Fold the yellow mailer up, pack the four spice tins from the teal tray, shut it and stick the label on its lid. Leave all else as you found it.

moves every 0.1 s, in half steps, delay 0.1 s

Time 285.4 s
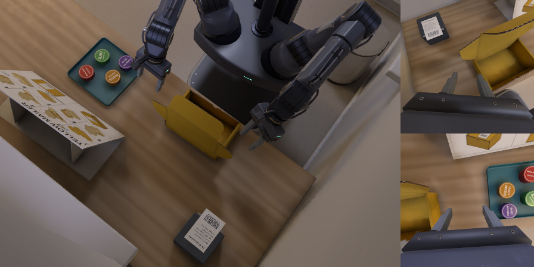C571 R477851417483596479423500564072e516780500 L558835360453583472462510592046e636782437

R395508539500504500500 L473472467511554487500
R396506541500506500500 L465476465512554488500
R419504532 L468484470511542491500
R440504524 L475488478509532495500
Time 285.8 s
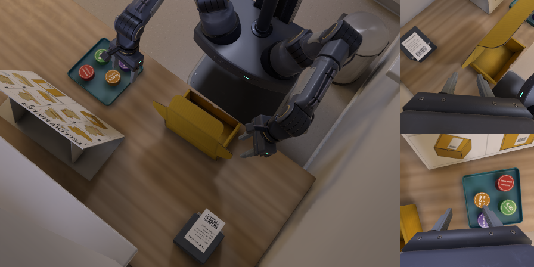C571 R457852424483597481425500566072e511782499 L552830353453588495497504600046e622786422

R450502521501502502500 L480488482507528496500
R445502521501504502500 L483490483506524494500
R426504528498504501500 L488494491502514496500
R408510534498504501500e469520467 L496498498
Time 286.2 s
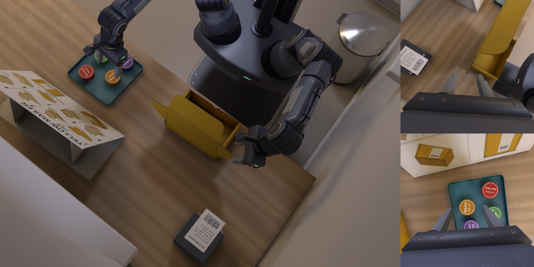C571 R442853429483597481427500568072e507783497 L547827348459590511521498598046e609794409

R407522528500504500500
R419536516
R451526508
hold
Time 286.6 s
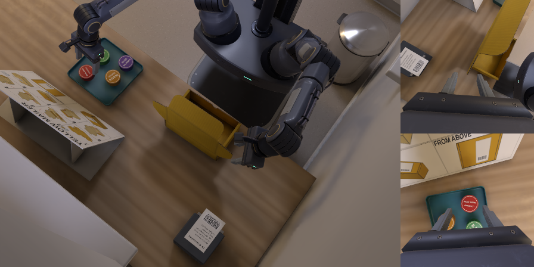C571 R423859434483597482428500569072e499789489 L547827348459590511521498598046e608795407

R501498502
hold
R502504499500502500500
R498530497500504500500
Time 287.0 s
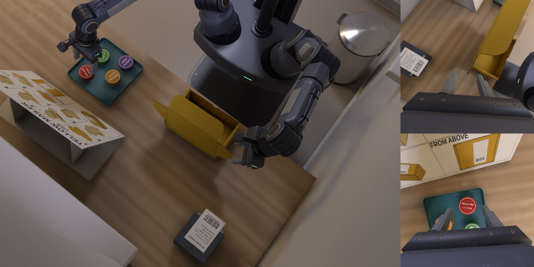C571 R422859434482597482428500570072e497790488 L547827348459590511521498598046e608795407

R494558494
R495558496500502500500
R499538498
R500518500
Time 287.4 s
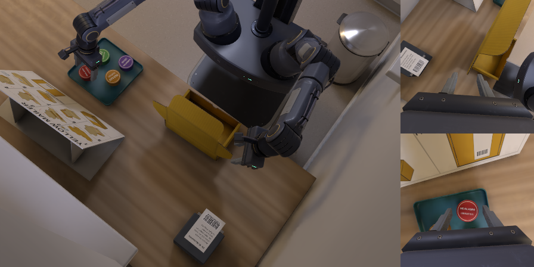C571 R421870433482597482430500571072e495792485 L547827348459590511521498598046e608795407

hold
hold
R503498501498500501468
hold
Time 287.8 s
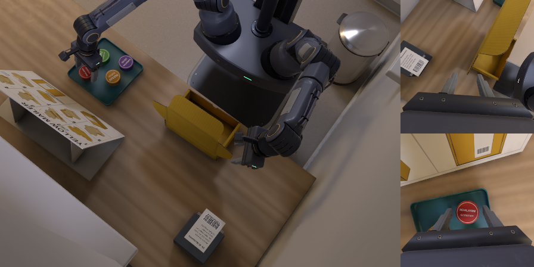C571 R421872433482597482430500571072e495792485 L547827348459590511521498598046e608795407

hold
hold
hold
hold
hold
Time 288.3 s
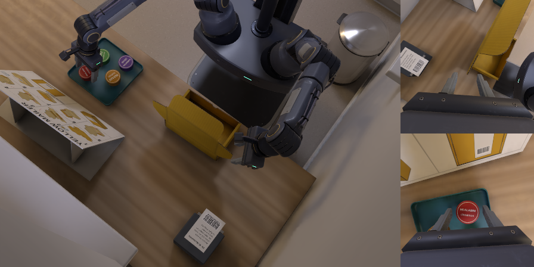C571 R421872433482597481430500571072e495792485 L547827348459590511521498598046e608795407

R501498502
R501490502
R502454503
R503424505
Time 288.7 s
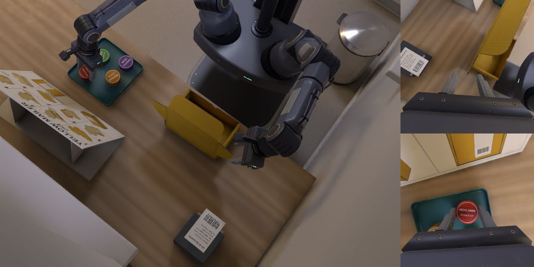C571 R421871433482597482430500571053e495792485 L547827348459590511521498598046e608795407

R505440504
hold
R500498500
hold
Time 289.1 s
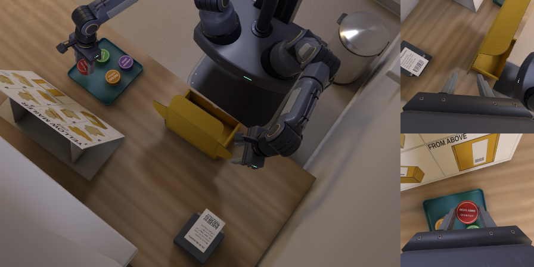C571 R422861434482597481430500571053e497790488 L547827348459590511521498598046e608795407

R505494501
R533474504
R562456502500498500500
R584462489
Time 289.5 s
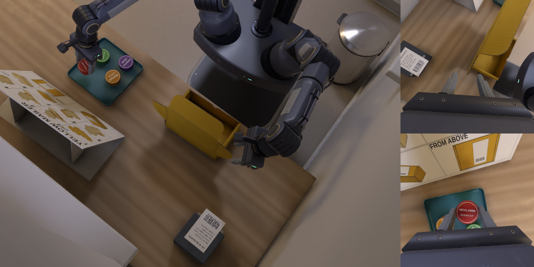C571 R423860434482597482430500571053e499789489 L547827348459590511521498598046e608795407

R597482475502496499500
R602492467502496499500
R602492467500496500500
R600490468500496500500
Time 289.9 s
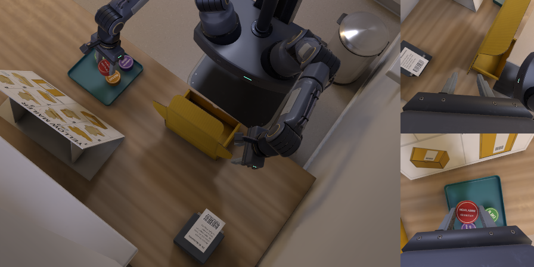C571 R444853429482597482428500569053e507783497 L547827348459590511521498598046e608795407

R600492468500494500500
R600492468e529490506
R602492467499496498500
R597492467501496497500
